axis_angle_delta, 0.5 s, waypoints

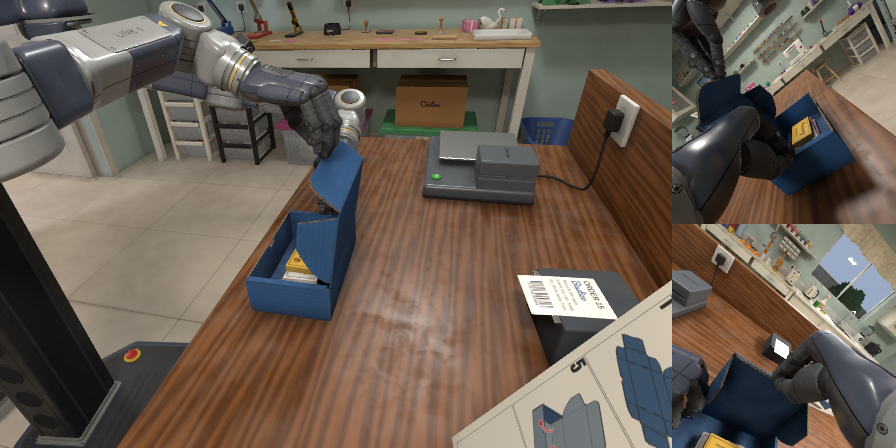R 584 -9 237, 37 -5 -93, 92 -13 37, 0, tips 14 41 124, 22 49 125, 4 50 125, -13 49 122, -28 51 110. L 566 83 77, -6 -49 -87, 13 86 -49, 0, tips 14 -40 124, 21 -49 125, 4 -51 124, -13 -51 122, -26 -52 107. Base. Camera 649 -550 448, -9 84 -54, 100 7 -4

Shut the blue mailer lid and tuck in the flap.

right position: -1.2 0.2 -4.3; rotation: -0.15 -0.99 0.00 11.7; thumb: 0.2 0.8 -0.2; index: -0.1 -0.3 -0.1; middle: 0.0 -0.2 -0.1; ring: 0.0 -0.2 0.0; little: 0.0 -0.2 0.0
left position: 0.0 0.0 -1.3; rotation: 0.87 0.49 -0.03 1.2; gripper: 0.0; thumb: 0.1 -0.4 -0.2; index: 0.0 0.0 0.0; middle: -0.1 0.2 0.0; ring: 0.0 0.0 0.0; little: 0.1 -0.1 0.0
base: 0.0 0.0 0.0
